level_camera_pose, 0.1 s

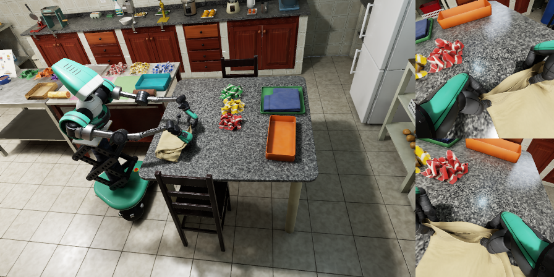R -303 1284 1391, -11 90 42, 93 25 -28, 0, tips 13 40 124, 21 54 127, 4 57 125, -12 52 120, -28 51 110. L -289 1277 1517, -28 90 -34, -96 -23 16, 0, tips 15 -37 125, 22 -51 126, 4 -49 125, -13 -46 122, -27 -49 110. Base. Camera 2109, -9 68 73, 99 13 0
R424821598489590542593525472000t500500500i500500500m500500500r500500500l500500500 L428819629472590466404477516000t500500500i500500500m500500500r500500500l500500500 B500500500

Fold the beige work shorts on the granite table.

R425822598489590542593524473000t508536479i498475488m501490495r500499500 L428821629473590466404477515000t505459477i497523488m501511494
